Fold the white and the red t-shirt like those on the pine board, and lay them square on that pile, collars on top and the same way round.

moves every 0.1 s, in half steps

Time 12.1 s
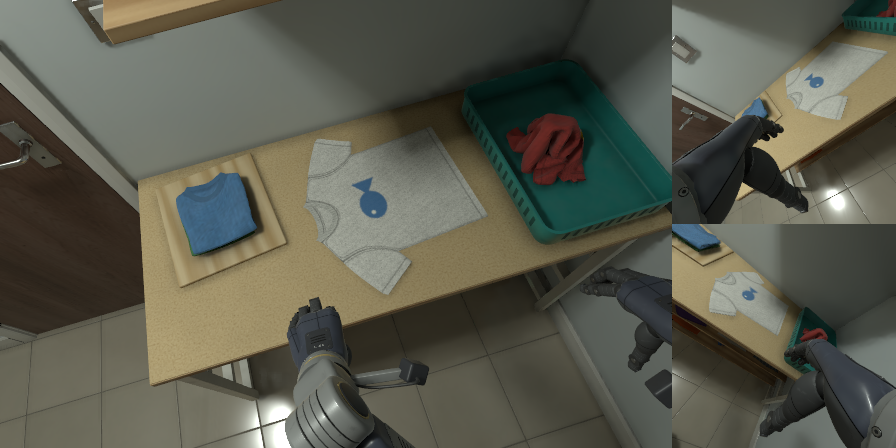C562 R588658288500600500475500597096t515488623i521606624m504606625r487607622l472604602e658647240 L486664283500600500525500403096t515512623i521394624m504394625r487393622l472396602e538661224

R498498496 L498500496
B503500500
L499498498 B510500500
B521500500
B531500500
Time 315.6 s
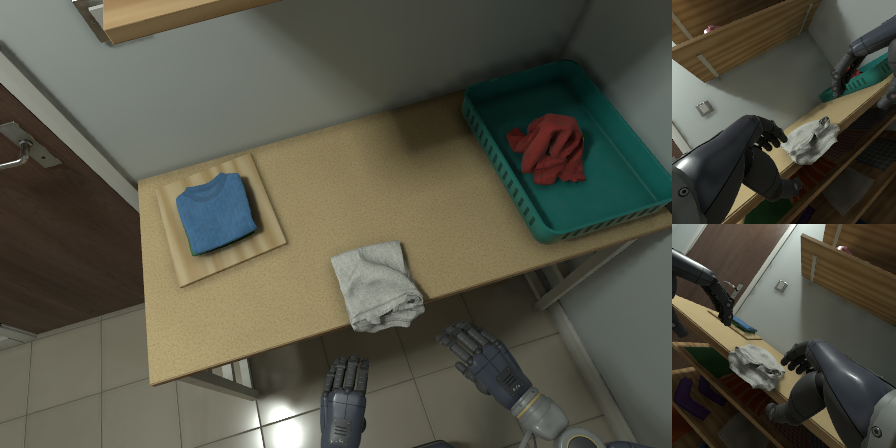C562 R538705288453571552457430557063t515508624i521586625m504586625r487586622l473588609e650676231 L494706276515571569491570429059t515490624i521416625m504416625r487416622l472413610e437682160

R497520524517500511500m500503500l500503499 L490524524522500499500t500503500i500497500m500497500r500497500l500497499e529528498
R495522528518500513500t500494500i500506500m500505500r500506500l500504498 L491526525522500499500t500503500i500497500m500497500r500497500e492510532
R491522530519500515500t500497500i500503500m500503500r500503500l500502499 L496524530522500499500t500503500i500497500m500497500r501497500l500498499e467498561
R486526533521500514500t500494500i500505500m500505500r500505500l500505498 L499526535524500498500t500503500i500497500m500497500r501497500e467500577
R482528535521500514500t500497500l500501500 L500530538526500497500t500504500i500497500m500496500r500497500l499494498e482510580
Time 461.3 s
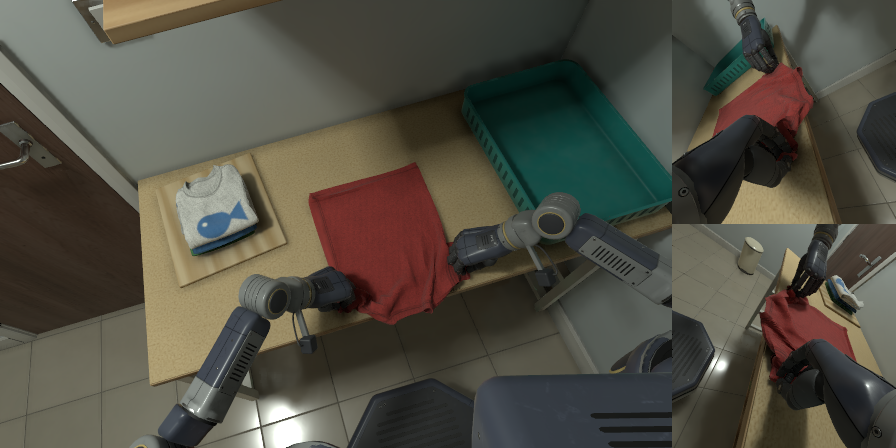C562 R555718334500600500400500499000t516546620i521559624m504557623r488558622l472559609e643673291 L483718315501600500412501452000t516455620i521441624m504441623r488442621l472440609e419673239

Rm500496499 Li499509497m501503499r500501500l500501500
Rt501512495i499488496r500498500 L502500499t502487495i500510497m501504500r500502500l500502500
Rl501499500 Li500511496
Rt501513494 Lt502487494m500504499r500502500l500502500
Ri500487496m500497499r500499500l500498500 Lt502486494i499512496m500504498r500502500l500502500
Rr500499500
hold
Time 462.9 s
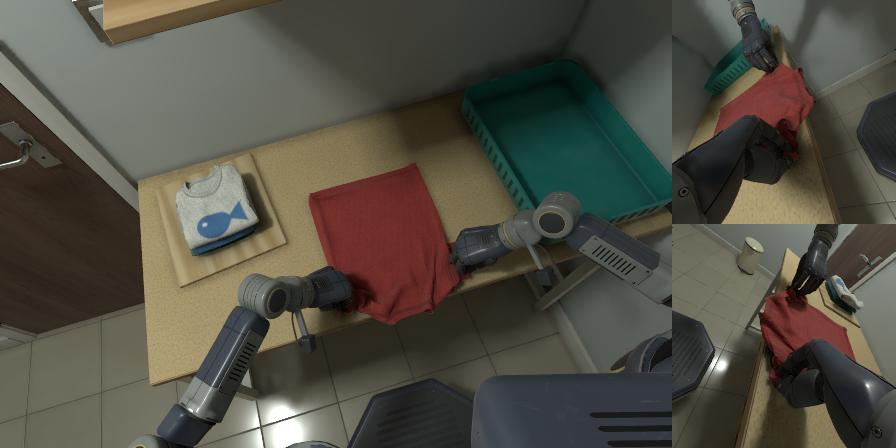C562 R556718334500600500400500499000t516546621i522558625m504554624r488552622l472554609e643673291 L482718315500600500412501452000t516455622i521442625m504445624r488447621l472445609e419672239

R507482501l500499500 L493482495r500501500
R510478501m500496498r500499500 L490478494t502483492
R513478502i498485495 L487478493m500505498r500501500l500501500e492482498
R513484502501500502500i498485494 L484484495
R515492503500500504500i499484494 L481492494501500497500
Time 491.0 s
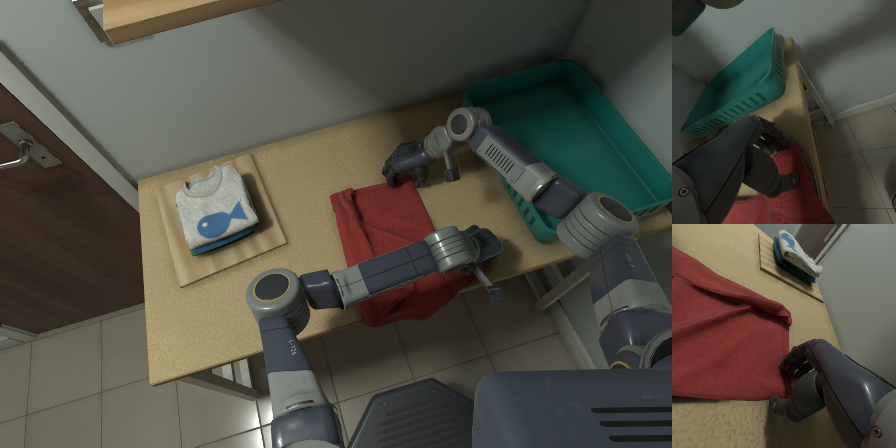C562 R525718391500600500401500513041t515519624i521575625m504575625r487575622l472577609e597664329 L560718336500600500417500444041t515481624i521425626m504425625r487424622l473423609e463664300

hold
hold
Rr500497500l500497500 Lr500503500l500503500
R499504498t501507499i500496499m501499500r500494500l500494500 Lt501494499i500504499m500502499r500507500l500506500
Rt501515498i500492499m501497500 Lt501487498i500507499m500504499r500506500
Rt502520496i500490498m500495499 Lt502482497i500509499m500505499
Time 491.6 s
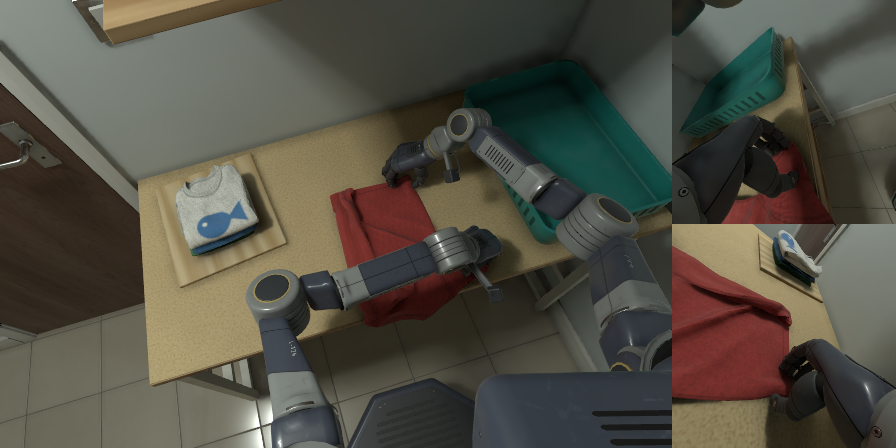C562 R525718391499600500401499513033t516525623i521572625m504573625r487570622l472573609e597664329 L560718336500600500417500444035t515477624i521428625m504427625r487430622l473428609e463664300

Ri500491499r500498500l500498500 L499502498i500507499r500502500l500502500
R503502496t501511497i500492498m500494499r500496500l500496500 Lt501485496i499508498m500506499r500503500l500504500
Rt500502500i500495500m500495500r500495500l501495500 L498500496t500494499i500505499r500505500l500505500
Rt499496502i500498501 Lt500501501i500502500m500503500
R500500496t499493503i500501501m500498501r500497500l500496500 Lt499506503m500502501r500504500l500504500
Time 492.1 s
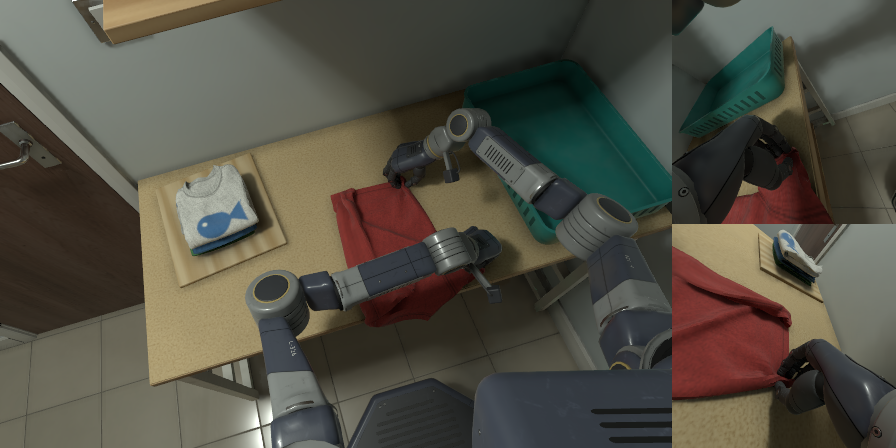C562 R525718391500600500401500513012t517539621i521563624m504567624r487565622l473567609e597664329 L559719335500600500417500444010t516461621i521438623m504434624r487435622l473433609e462665299

Rr500497500 Lt499506502i500499501m500501501r500503500
Rt499495502r500499500l500499500 Lt499506502i500498501m500500501r500501500l500501500
Rt499494502i500503501m500501501r500502500l500502500 Lt499507501i500498501r500498500l500498500
R498502496m500499501r500504500l500503500 L496500497t500507502i500498501r500496500l500496500
Rt500498501i500500501m500497501r500501500l500501500 Lt500504502i500501501m500502501r500499500l500499500
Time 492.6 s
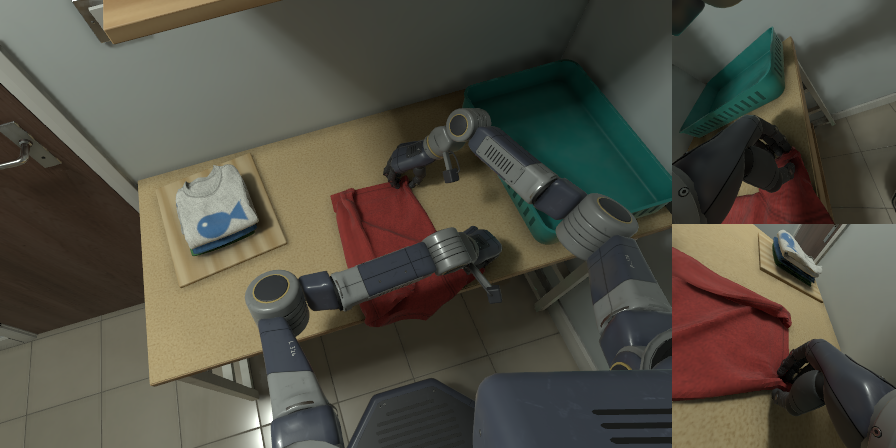C562 R525718391500600500401500513021t515529624i521564625m504566625r487566622l472567610e597664329 L559718335500600500417500444019t515468623i521435625m504434625r487435622l473433609e462665299

Rt500505499m501500500r500497500l500497500 Lt500496500i500502500m500501500r500503500l500503500
R498502496t501514496i500495499m500498499r500495500 Lt501488497i500507498m500504499r500505500l500505500
Rt500501500i500500501m500498500r500499500l500500499 Lt501484495i500509497m500505498r500505500l500505500
Rt500496501m500498501l500502500 Lt501491497i500505499m500504499
R501502497i500502501m500498501l500502500 Lt500499500i500500501m500501500r500502500l500502500
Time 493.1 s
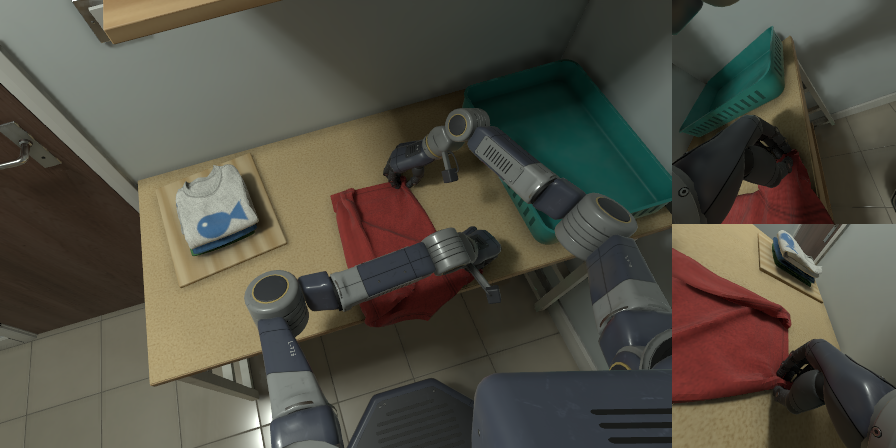C562 R524718391500600500401500513016t515532624i521562626m504564625r487563622l472566609e596664329 L559719335500600500417500444003t516458621i521441624m504439624r487440622l473438609e462665299

Rt500499501i500499500m500497500r500499500l500498500 Li500501500
Rt500506499i500496499m500498499r500494500l500493500 Lt501496499i500503499m500502500r500502500l500501500
Rt501513496i500493498m500497499 L499500498l500502500
Rt501515496i500491498m500496499r500495500l501495500 Lt500498500i500502500
Rt501512496i500492498 Lt500496499i499503499r500501500
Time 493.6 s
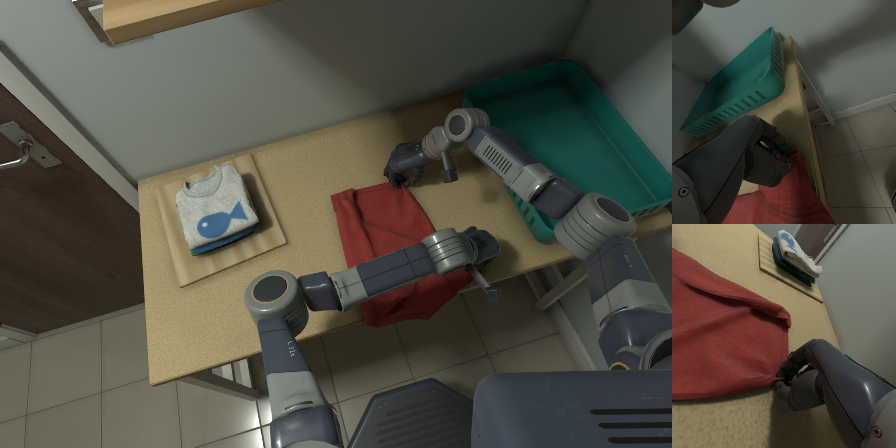C562 R524718391500600500401500513003t516541622i521557625m504561624r487557622l472559609e596664329 L559719335500600500417500444003t516459622i521441624m504440624r487442622l473441609e462665299

R500502496t502515494i499490496m500495498 L498500496t501490496i499506498m500503499r500501500l500501500
Rt502516493i499489496m500495498r500498500l500498500 Lt502485494i499509497m500504499l500501500
R498502496t502516493i499489496m500495498 Lt502484493i500510496m500505498r500501500
Lt502484493i500511496
Rt502517493i499488496m501495499r500499500l500499500 L498500496t502484493m501504499r500502500l500501500
R498502496r500499500l500499500 Lt502484493i499512496
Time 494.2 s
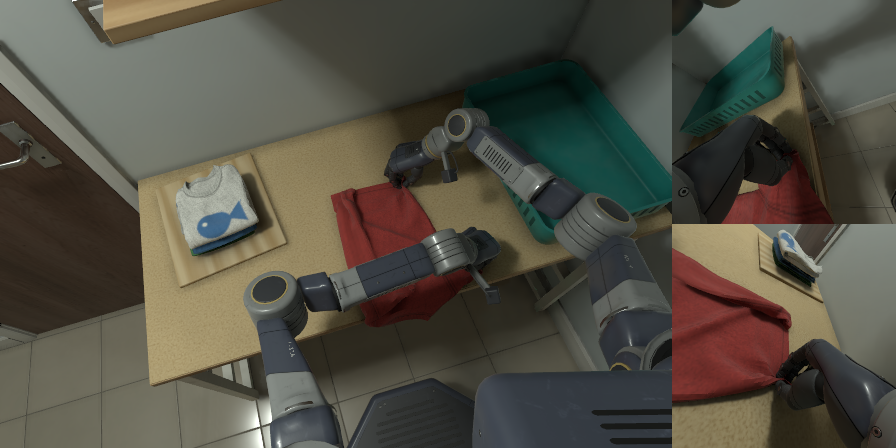C562 R524718391500600500401500513001t515542622i520557625m504559624r487555622l473557609e596664329 L559719335500600500418500443000t516456622i521441625m504442624r487444622l473442609e462665299

hold
Rt502518492i500487495m500494498r500498500l500498500 L499500498t502483493m500504498l500501500
Li499513496m500505498
Lr500501500l500501500
Rt502519492 Lt502482492l500501500
Ri499487495 Li500514495m500505498l500501500
Lr500501500l500501500
Ri499486495m500494498 Lm500506498
Rr500499500l500499500 Ll500501500
L499500498i498514495
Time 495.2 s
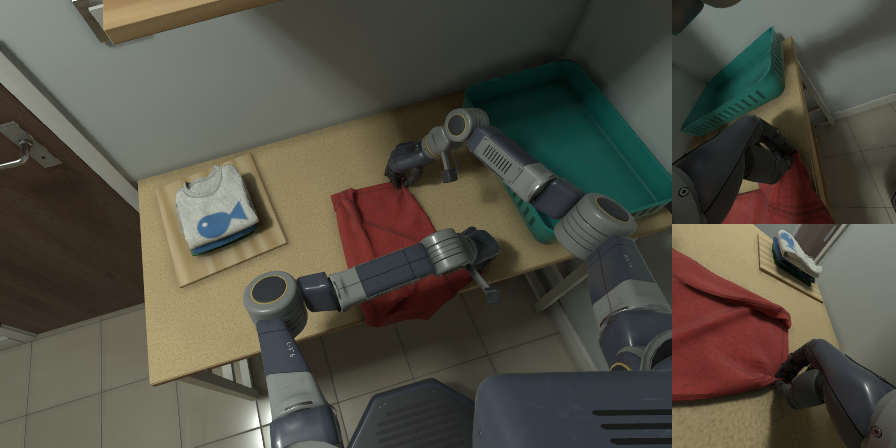C562 R524718391500600500401500513000t516542623i522556625m504558625r487553622l472555609e596664329 L559718335500600500418500443000t516456622i522441625m504444624r487446622l473444609e461665299

R498502496t502520491m501493497 L496496497502500499500r500501500
R498498496i498486494 L495490496
R495496496501500497500 L493482495503500496500t502481492i499515495
R494492494500500496500 L488476495503502494500
R493488495 L485472494503502494500t502481491l500501500
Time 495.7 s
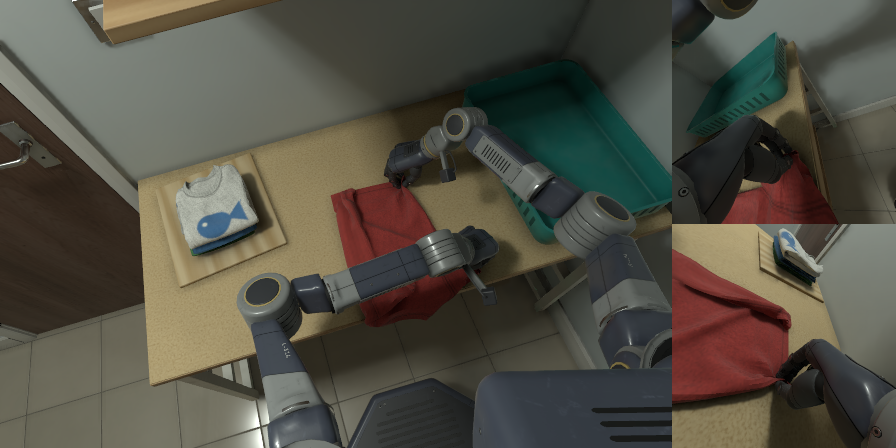C562 R524717391501600500401502513000t515542623i520557625m505558625r487552622l472554609e596663330 L557715335503600502417503444000t516456623i522441626m504444625r487447622l473445609e458665298

R494486497501500497500 L483472493503500494500t502480491i499516494m501506498r500501500
R494486497501500497500 L480472493505500493500l500502500
R494488497500500496500 L477472492505502493500l500501500e468494488
R494488497e490486507 L477474492504502495500m500507497r500501500
R493490495499500498500e490484510 L475476491504502495500
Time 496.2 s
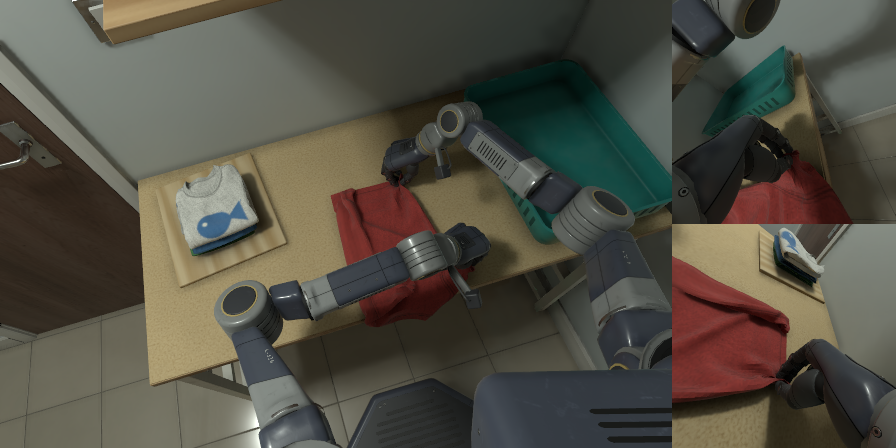C562 R522714391505600500401505513000t515542623i520557625m505558625r487552622l472554609e594661331 L552708333509599506417511445000t516456623i523441626m504444625r487448622l473447609e450664295

R491490496499500498500e489488506 L474478489503502494500
R491490496500500496500 L472480490503500494500
R491490496 L472482490503500494500
R491492496501500497500 L472484490503502494500
R493492495501500497500 L469484489504502495500l500501500
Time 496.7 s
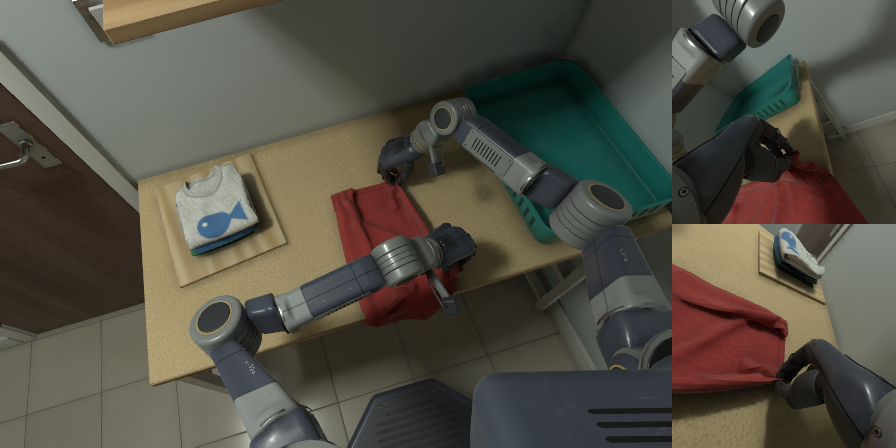C562 R520712390507600499401507513000t515542623i520557625m505558625r487552622l472554609e592658332 L544702331515598510418518446000t516455623i523441626m504445625r487449622l473447609e441664288

R490492494501500497500 L468486488504502495500
R490494494498500496500 L468488488502500495500
R491496496498500496500 L469490489503500494500e469498469
R491496496501500497500 L467494490504502495500
R491498496501500497500 L466498489504502495500
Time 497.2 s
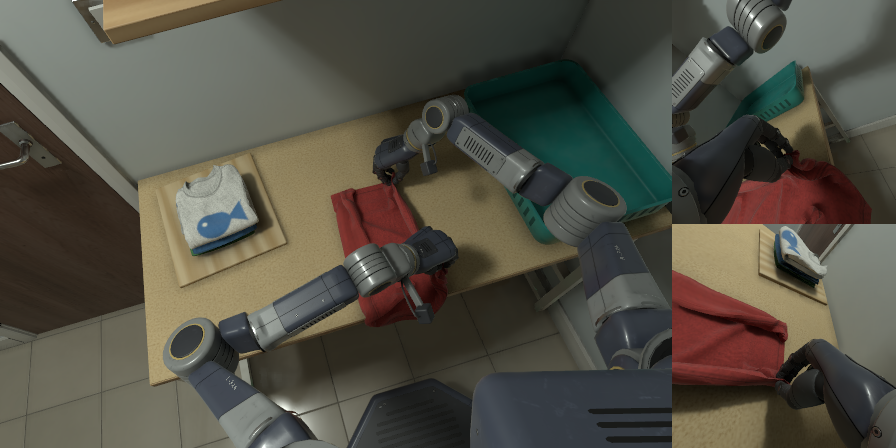C562 R517711390510599499401510513000t515542623i520557625m505557625r487552622l472554609e590656333 L535699329520597513418524448000t516455623i523441626m504445625r487449622l473448609e432665279

R490498494501500497500 L468500488503500494500
R491498496501500497500 L466500489503500494500
R491498496501500497500 L467502490503502494500
R491500496498500496500 L466504489503502494500
R490500494498500496500 L466504489503502494500
